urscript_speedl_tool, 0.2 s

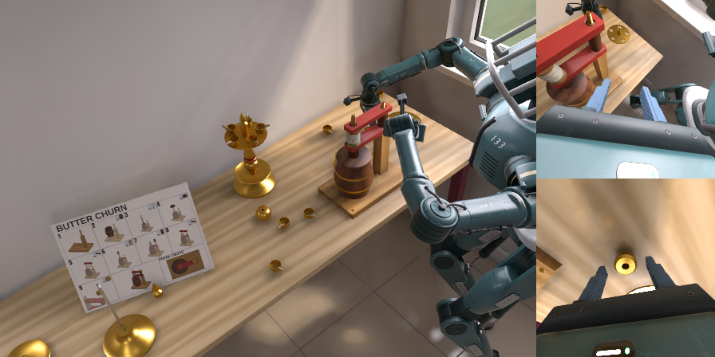R 249 1325 1602, 0 100 0, -16 0 99, 68. L 298 1031 1203, 24 70 68, 94 2 -35, 52. Base. Camera 2141, -8 70 71, 99 11 0

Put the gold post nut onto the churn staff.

speedl(in_tool([-0.002, -0.001, 0.075, 0.00, 0.00, 0.00]), a=5) # right
rq_move(98) # right
speedl(in_tool([0.000, 0.000, 0.000, 0.00, 0.00, 0.00]), a=5) # left
rq_move(134) # left
set_base([0.000, 0.000, 0.00])
